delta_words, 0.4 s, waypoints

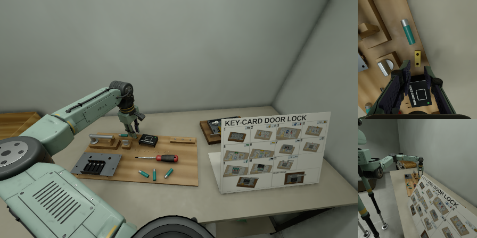R -229 529 495, 1 100 -1, 42 0 91, 28. Base. Camera 1348, 0 66 75, 100 0 0

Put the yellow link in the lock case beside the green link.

R down 30 away 1 tipaway 0 B500500500
